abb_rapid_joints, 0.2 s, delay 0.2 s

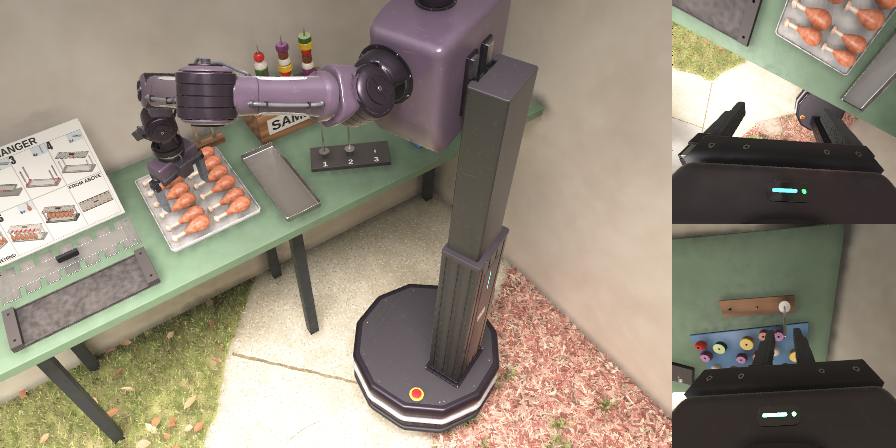R joints 94 72 -125 48 -67 21 -90, 396 -680 207, 0 0 -100, -36 -93 0, 26. L joints -39 122 17 100 -59 20 121, 451 429 292, 0 0 -100, 0 -100 0, 110. Torso joints 946. Base. Camera -452 927 1245, 43 -49 -76, -80 -60 -7
T_ROB_R: MoveAbsJ [94.4,72.3,-124.9,47.5,-67.1,21.3,-89.8], vmax, fine, tool0;
T_ROB_R: g_MoveTo 26.1;
T_ROB_L: MoveAbsJ [-39.2,122.1,16.9,99.7,-59.5,19.7,120.8], vmax, fine, tool0;
T_ROB_L: g_MoveTo 110.0;
Set_torso [946.3];
Set_base [0.0,0.0,0.0];

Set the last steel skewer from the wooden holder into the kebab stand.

T_ROB_R: MoveAbsJ [80.5,68.1,-120.4,41.8,-58.8,25.5,-87.0], vmax, fine, tool0;
T_ROB_L: MoveAbsJ [-39.1,122.0,16.8,99.7,-59.5,19.6,120.7], vmax, fine, tool0;
Set_base [0.0,-0.1,0.0];
